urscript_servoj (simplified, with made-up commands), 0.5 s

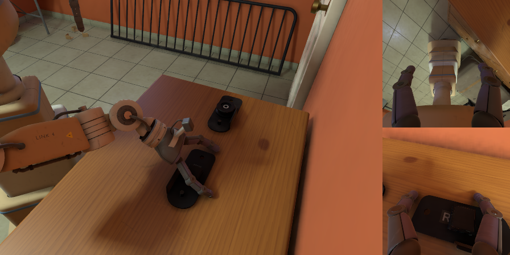R joints 10 42 -35 93 25 -55 144, 490 -480 12, 69 -43 -58, -53 -85 0, 116, tips 0 -67 146, 0 66 146. L joints 119 -16 -92 88 -80 27 -74, 281 -36 240, 0 0 -100, 0 -100 0, 126, tips 0 75 146, 0 -74 147. Torso joints 518. Camera 308 -800 509, 27 66 -70, 93 -36 1
right: servoj([0.1665, 0.7305, -0.6135, 1.6224, 0.4335, -0.9546, 2.5085])
right: rq_move(20)
right: set_thumb([0.000, -0.067, 0.146])
right: set_index([0.000, 0.066, 0.146])
left: servoj([2.0700, -0.2818, -1.6087, 1.5430, -1.4031, 0.4673, -1.2860])
left: rq_move(0)
left: set_thumb([0.000, 0.075, 0.146])
left: set_index([0.000, -0.074, 0.147])
set_torso([0.518])

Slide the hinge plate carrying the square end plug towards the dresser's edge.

right: servoj([0.1224, 0.7681, -0.6369, 1.6744, 0.4651, -0.9677, 2.5302])
right: rq_move(26)
right: set_thumb([0.000, -0.066, 0.146])
right: set_index([0.000, 0.064, 0.147])
left: servoj([2.0709, -0.2816, -1.6076, 1.5436, -1.4037, 0.4676, -1.2851])
